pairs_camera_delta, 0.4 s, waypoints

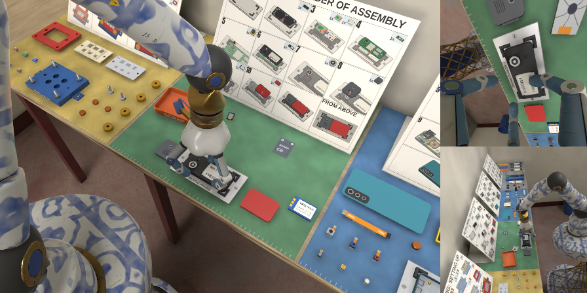R -33 53 706, -6 69 72, 99 -6 14, 57, tips 0 -37 138, 32 18 139, -32 18 139. Base. Camera 647, -1 -59 -81

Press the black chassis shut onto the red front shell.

position x=+4 y=+11 z=-6 rotation rx=-6.0 ry=-10.6 rz=-13.8 grip=+1 thumb thumb_x=+0 thumb_y=+1 thumb_z=+0 index index_x=+0 index_y=+0 index_z=+0 middle middle_x=+0 middle_y=+0 middle_z=-1 | base forward=+1 left=+0 turn_left=+0.0
